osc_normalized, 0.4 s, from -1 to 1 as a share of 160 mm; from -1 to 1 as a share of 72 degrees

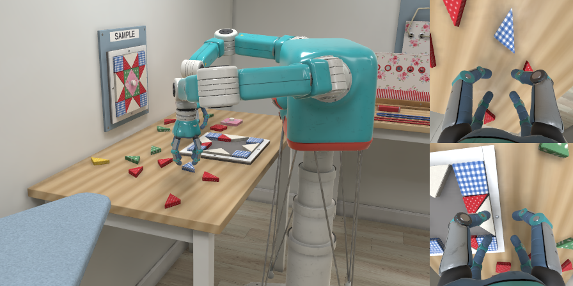R 441 -154 71, -1 0 -100, 38 -92 0, 54, tips 0 -34 123, 33 0 123, 0 33 123, -33 0 123. L 425 177 64, 0 0 -100, -60 -80 0, 48, tips 0 31 123, 30 0 123, 0 -30 123, -30 0 123. Base. Camera 265 1468 535, 5 -95 -31, -100 -6 1

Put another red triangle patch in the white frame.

[0.136, 0.428, -0.028, 0.000, 0.000, 0.000, 0.14, 0.000, 0.000, 0.000, 0.000, 0.000, 0.000, 0.000, 0.000, 0.000, 0.000, 0.000, 0.000, 0.072, 0.674, -0.063, -0.004, -0.003, -0.095, 0.24, 0.000, 0.000, 0.000, 0.000, 0.000, 0.000, 0.000, 0.000, 0.000, 0.000, 0.000, 0.000, 0.000, 0.000, 0.000]
